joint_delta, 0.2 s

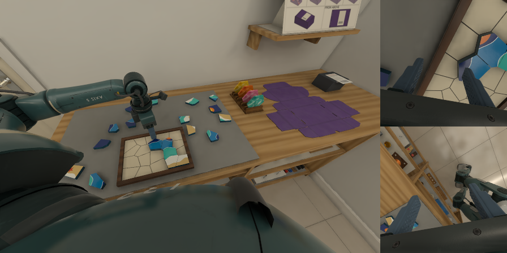R joints 145 75 -108 116 -60 115 -60, 311 -345 337, -1 0 -100, -96 -27 1, 80. L joints 60 68 -67 118 -102 91 4, 386 299 64, 0 0 -100, -69 -72 0, 65. Torso joints 418. Base. Head 19 48. Camera 103 26 484, 63 22 -74, 33 -94 0

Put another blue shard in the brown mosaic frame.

L503489519398504502622500 E500500
